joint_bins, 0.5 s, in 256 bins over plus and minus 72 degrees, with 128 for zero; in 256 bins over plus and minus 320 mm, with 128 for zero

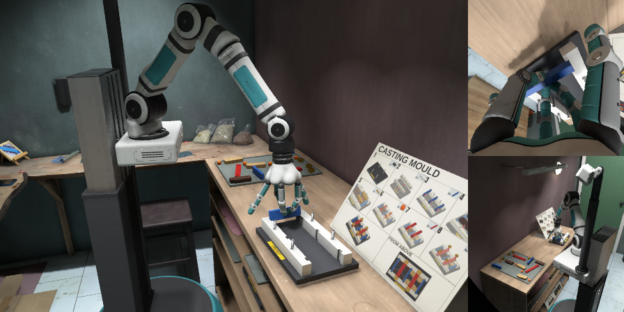R joints 32 35 108 -9 32 50, 499 -302 79, 4 -12 -99, 26 -96 13, 9, tips 0 -13 147, 90 -29 145, 7 10 146, -7 9 146, -99 -32 140. Torso joints 713. Base. Camera 295 -1234 584, 6 94 -33, 100 -7 -3

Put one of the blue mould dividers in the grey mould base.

133 135 115 145 144 109 0 128 128 128 128 128 128 128 128 128 128 128 128 128 128 128 128 128 128 128
